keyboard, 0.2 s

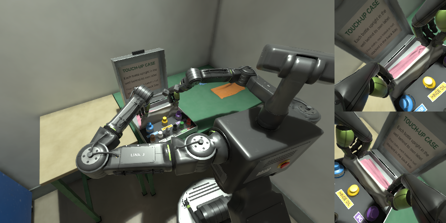R 32 584 699, -1 100 -8, -73 4 68, 1, tips 16 42 122, 21 57 125, 4 58 125, -13 53 122, -27 55 109. L -118 584 611, 1 100 -4, 35 -5 -94, 0, tips 16 -42 123, 21 -57 126, 4 -56 125, -12 -50 122, -28 -52 109. Base. Camera 1497, 0 68 73, 100 1 0

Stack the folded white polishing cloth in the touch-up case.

R> a4 f4 w6 i1 x1 L> a4 f5 w6 i1
